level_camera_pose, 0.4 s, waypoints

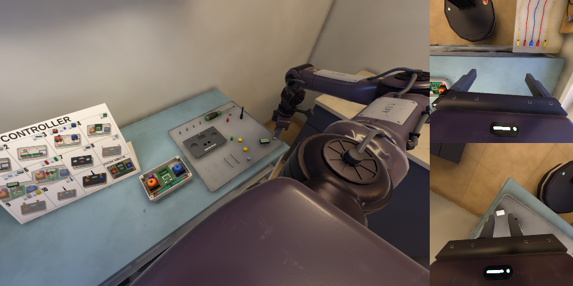R 292 595 536, 0 100 0, -26 0 -97, 30. L -398 418 -78, 0 100 0, -85 0 -53, 110. Base. Head -46 52. Camera 651, 0 78 62, 100 0 0
R573649384500600500474500403030 L400605231500600500415500447110 B500500500 E500500

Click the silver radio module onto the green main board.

R573651384500600500481500402030 L400604231
